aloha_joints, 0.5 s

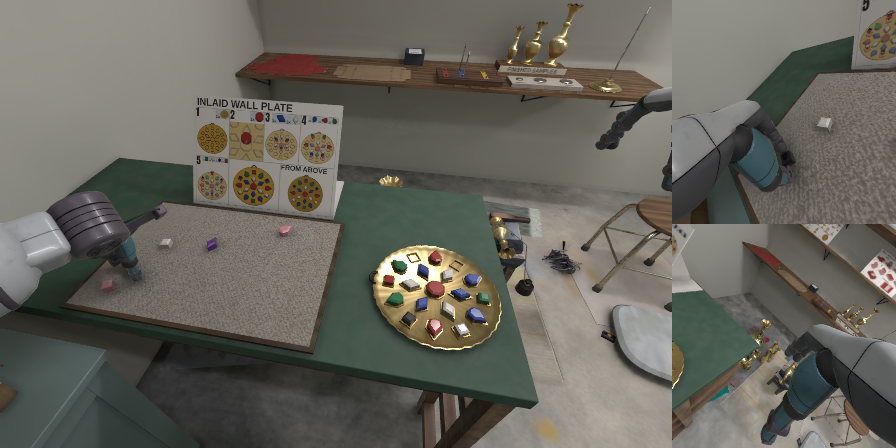R joints 56 91 -21 102 -95 64 -167, 643 -613 1140, 0 0 -100, 100 0 0, 119, tips 21 -13 152, 30 130 154, 6 130 155. L joints 86 64 -75 112 35 -86 94, 706 405 891, 3 3 -100, -72 -70 -4, 15, tips 21 -33 153, 23 -83 155, 9 -54 93. Torso joints 467. Base. Camera 206 -9 1433, 74 -8 -67, -11 -99 0
[1.495, 1.125, -1.311, 1.955, 0.612, -1.504, 1.649, 0.13, 0.021, -0.033, 0.153, 0.023, -0.083, 0.155, 0.009, -0.054, 0.093, 0.970, 1.591, -0.363, 1.787, -1.657, 1.111, -2.909, 1.00, 0.021, -0.013, 0.152, 0.030, 0.130, 0.154, 0.006, 0.130, 0.155, 0.467, 0.000, 0.000, 0.000]

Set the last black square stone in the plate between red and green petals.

[1.495, 1.124, -1.312, 1.955, 0.611, -1.503, 1.650, 0.03, 0.021, -0.038, 0.153, 0.023, -0.072, 0.155, 0.009, -0.054, 0.092, 0.970, 1.591, -0.363, 1.787, -1.657, 1.111, -2.908, 1.00, 0.021, -0.013, 0.152, 0.030, 0.130, 0.154, 0.006, 0.130, 0.155, 0.467, 0.000, 0.000, 0.000]
